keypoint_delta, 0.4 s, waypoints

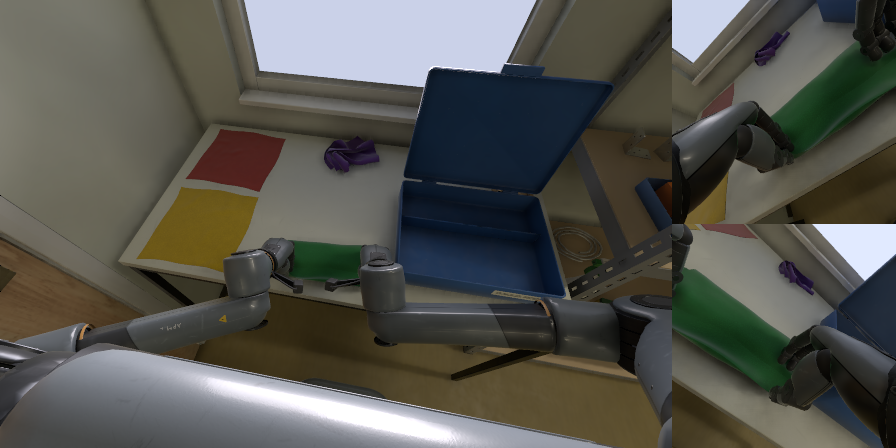R 75 648 288, 0 100 -1, 13 1 99, 36, tips 16 20 124, 26 73 124, 6 73 125, -15 73 121. L -124 658 308, -1 100 -2, -17 -2 -98, 0, tips 15 -38 124, 24 -52 125, 6 -50 126, -13 -47 121. Base. Head 10 56. Camera 1476, 0 83 56, 100 0 0

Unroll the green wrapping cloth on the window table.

R499505502500501497502500506t500500500i500500501m500500500r500500500 L499503500500500496502500505t505470487i499517492m500509495r500500500 B500500500
